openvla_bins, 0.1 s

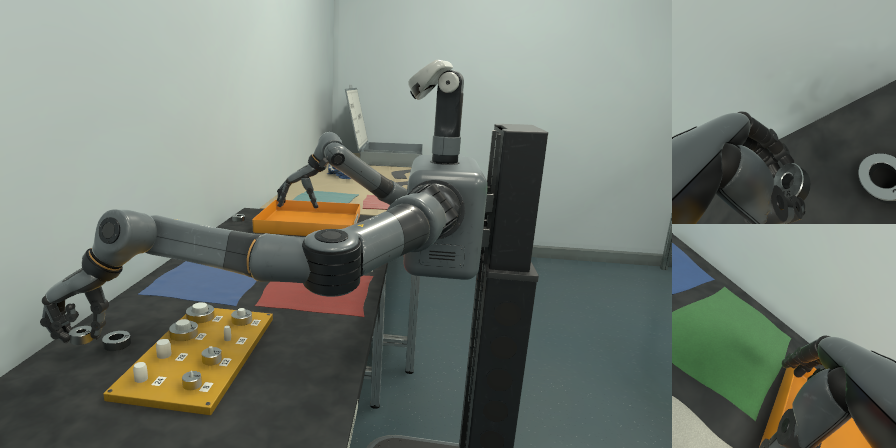R -126 -68 1645, -2 96 28, -98 -7 17, 96, tips 17 -13 122, 29 106 123, 6 107 125, -18 107 121. L -465 193 896, -3 96 28, 100 1 8, 31, tips 17 -19 123, 25 -67 125, 6 -65 124, -13 -42 57. Base. Camera 523, 2 -96 -28

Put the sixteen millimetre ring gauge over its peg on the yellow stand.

128 128 128 128 128 128 255 128 128 128 128 128 128 128 128 128 128 128 128 141 122 131 128 133 129 44 128 128 128 128 128 128 128 128 128 128 128 128 128 128 128
